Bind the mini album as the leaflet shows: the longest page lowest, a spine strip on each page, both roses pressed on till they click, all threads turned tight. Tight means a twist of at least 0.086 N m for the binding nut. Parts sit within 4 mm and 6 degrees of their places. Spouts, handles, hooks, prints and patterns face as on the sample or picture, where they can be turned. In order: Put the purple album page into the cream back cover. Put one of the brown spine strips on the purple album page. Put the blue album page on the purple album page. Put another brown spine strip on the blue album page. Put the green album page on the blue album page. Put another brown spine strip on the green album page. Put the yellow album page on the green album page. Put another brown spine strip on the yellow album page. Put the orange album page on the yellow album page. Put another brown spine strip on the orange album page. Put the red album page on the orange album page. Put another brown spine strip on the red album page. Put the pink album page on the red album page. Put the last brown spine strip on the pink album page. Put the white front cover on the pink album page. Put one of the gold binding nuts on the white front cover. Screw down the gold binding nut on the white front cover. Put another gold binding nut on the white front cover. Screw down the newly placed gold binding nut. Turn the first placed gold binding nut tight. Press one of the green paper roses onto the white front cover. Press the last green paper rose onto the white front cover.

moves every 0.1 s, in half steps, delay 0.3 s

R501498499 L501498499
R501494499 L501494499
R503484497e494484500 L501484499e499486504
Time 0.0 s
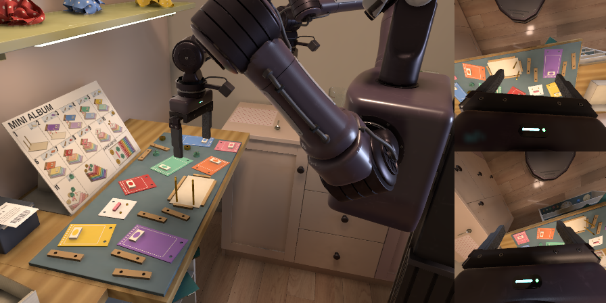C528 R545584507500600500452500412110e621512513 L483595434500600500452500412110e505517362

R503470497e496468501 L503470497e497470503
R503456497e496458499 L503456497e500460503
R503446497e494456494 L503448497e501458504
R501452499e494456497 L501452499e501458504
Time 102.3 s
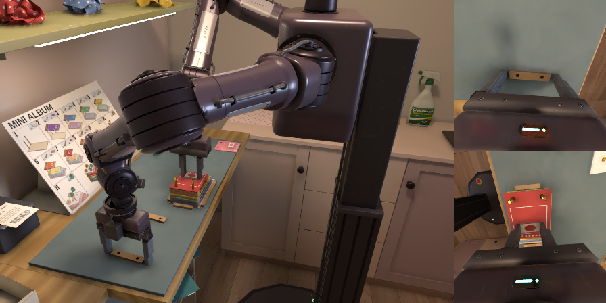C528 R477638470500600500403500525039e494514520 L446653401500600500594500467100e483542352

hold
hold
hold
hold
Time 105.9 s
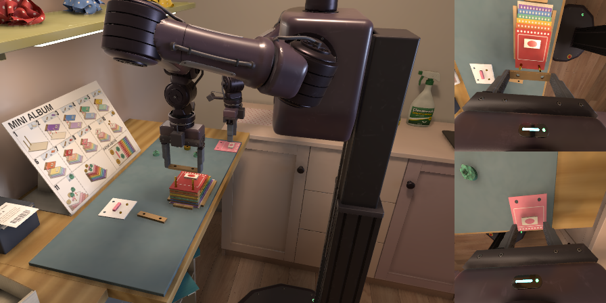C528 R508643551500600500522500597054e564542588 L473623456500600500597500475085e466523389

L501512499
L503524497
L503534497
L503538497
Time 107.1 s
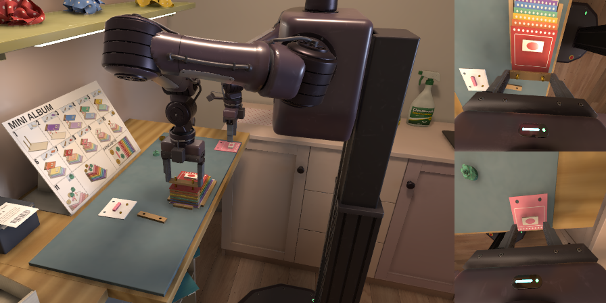C528 R508643551500600500522500597054e564542588 L473635456500600500597500475085e464530392

R501522499 L500516497
R501530499 L501514499
R503530497e487512499 L503508497
R501524499e490514499
R501512499
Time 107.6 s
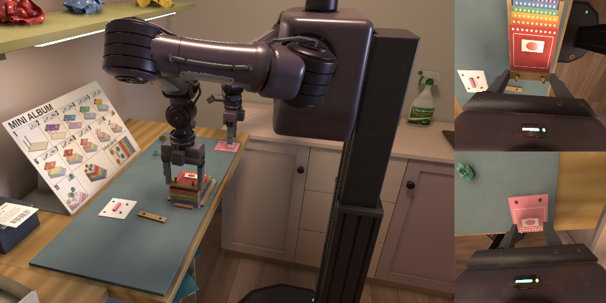C528 R508647551500600500522500597054e562543588 L473638456500600500597500475085e464532393

hold
R500500497
R500500497500500500474 L501500499500500500510
hold
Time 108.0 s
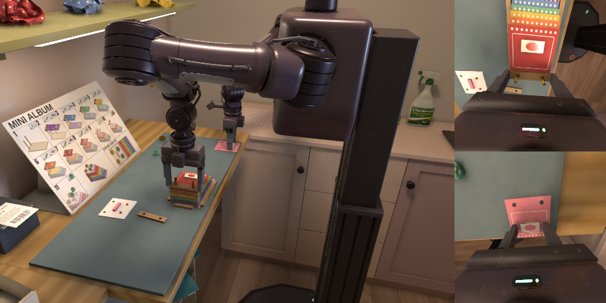C528 R508652551500600500522500598054e561545588 L473638456500600500597500475085e464532393

hold
hold
hold
hold
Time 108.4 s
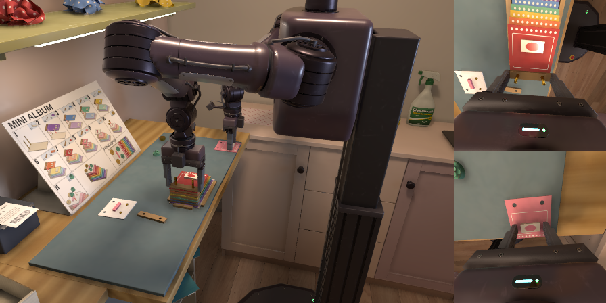C528 R508652551500600500522500598050e560545588 L473639456500600499597500475085e464532393

L500498497
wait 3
R501482499 L503484497
R501464496 L503468497
R499440484500494500500 L501458496
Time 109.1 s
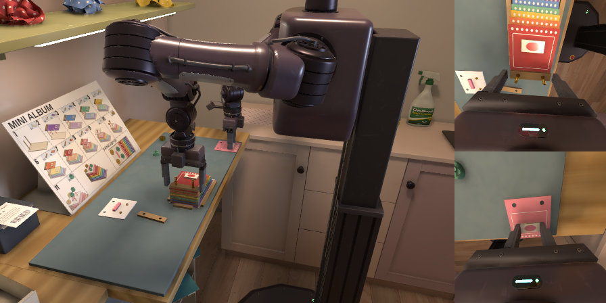C528 R508652551500600500522500598039e560545588 L473638456500600500597500475095e464532393

R492418469500488500500 L500456494501500499505
R480412443500476500500 L486470483
R472420418501464499500 L467490467500502500500
R462444397501450499500e380468482 L448500448500504500500e513490456
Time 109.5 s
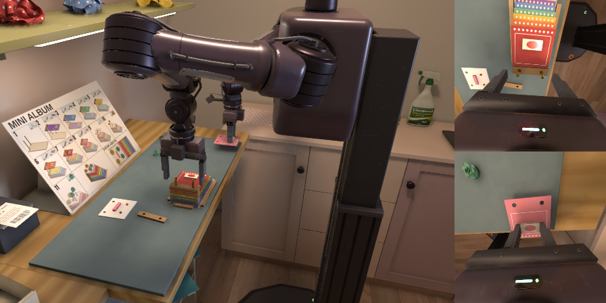C528 R507640548499600500518500598039e563543588 L473630456500600500597500475095e465528390

R456468383500440500500e359454463 L429504429500506500500
R456486380500434500500e356458446 L418510418500508500500
R458496381500432500500e363474428 L415518412500508500500
R459500380497432500500e377478417 L415522415501508501500
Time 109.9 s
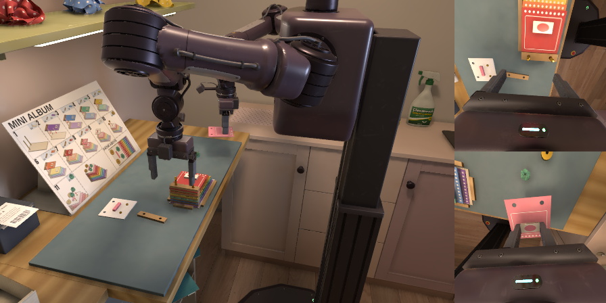C528 R499627527500600500482500598039e539536583 L462629445500600500596500472100e468525380

R459498380499432501500e387468401 L419526419501508501500e513528462
R459498383500432500500e400474391 L435522435499506501500e506530475
R458500384500432500500e417488391 L455518452499504501500e503518492
R458498387499438501500e434496391 L476508476
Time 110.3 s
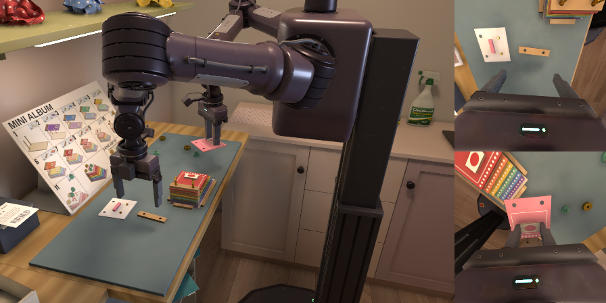C528 R489627501500600500435500576039e511529565 L443634426500600501594500466100e473529368

R463498395499448501500 L493500493
R473498417499460501500
R480498441499472501500 L503498503
R489502466499486501500 L503498503
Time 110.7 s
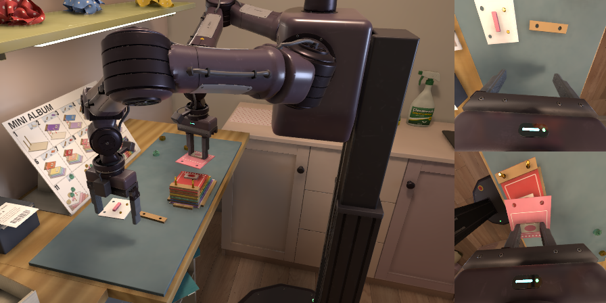C528 R479627476500600501407500538039e495527540 L436637419500600500593500464100e473531366

R496506487499494501500
R500508500
R503508503500500500500
hold
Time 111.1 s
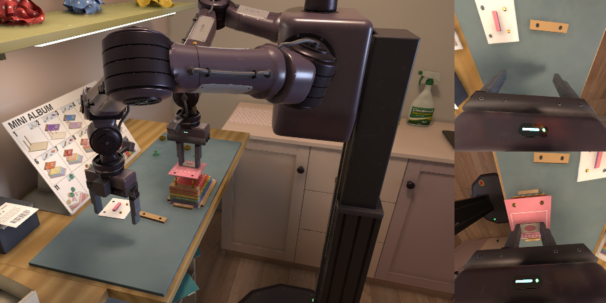C528 R476627467499600500403499525039e492527532 L436637419500600500593500464100e473531366

hold
hold
hold
hold
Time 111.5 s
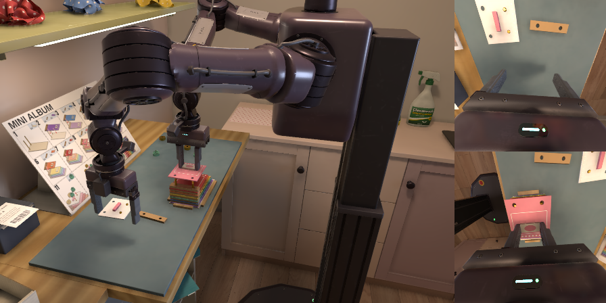C528 R476629467500600500403499524039e492528532 L436637419500600500593500464100e473531366

R503500506 L504498504
R504500507
L504498504
hold
hold
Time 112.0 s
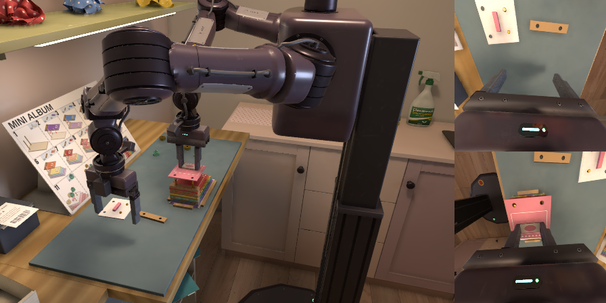C528 R476629467499600500403499524039e492528532 L436637420500600500593500464100e473531366

hold
R503502503
R503512503
R503522503
R504528501
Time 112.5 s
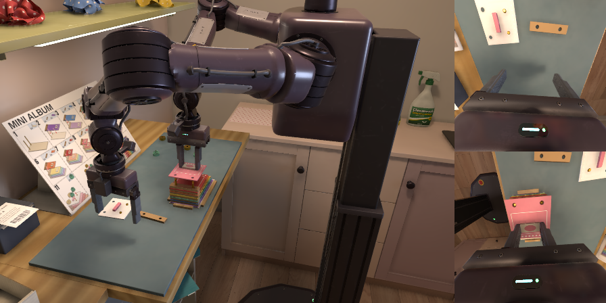C528 R476629467499600500403499524039e492528532 L436637420500600500593500464100e473531367

R503528500
R501518501
R503506503
hold
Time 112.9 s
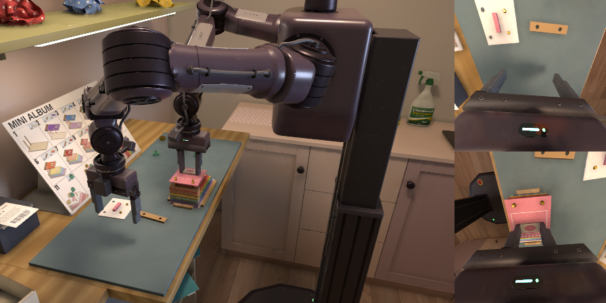C528 R476634467500600500403499524039e491531532 L436637420500600500593500464100e473531367

R503500500
hold
hold
R503498503500502500510
hold
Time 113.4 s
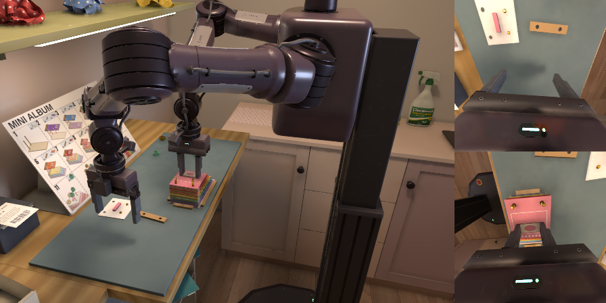C528 R476636467499600500403499524039e491532531 L436637420500600500593500464100e473531367

hold
hold
hold
hold
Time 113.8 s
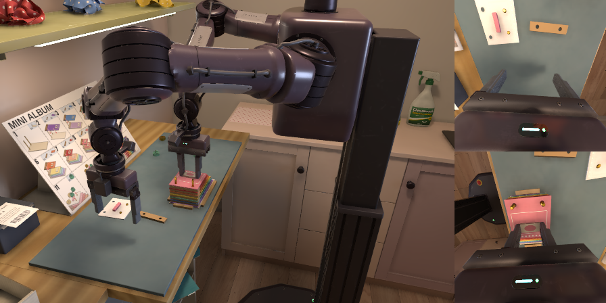C528 R476636468500600500403499525039e491532531 L436637420500600500593500464100e473531367

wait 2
R501488501
R500478506 L503498503
R496482521 L511500511
R489490542500502500489 L523504525
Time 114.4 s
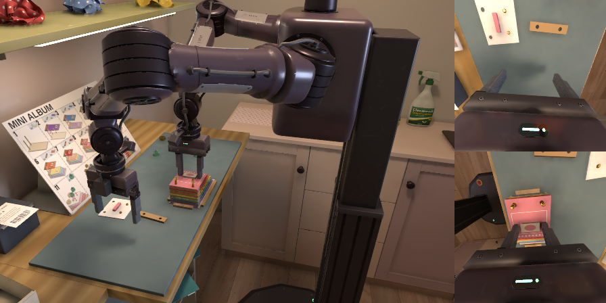C528 R476635468500600500403499525049e491532531 L436637420500600500593500464100e473531367

R476496569 L541512547
R466500593500504500500 L555518564
R460500610500506500500 L559520568
R459498617500508500500e537488565 L555518561
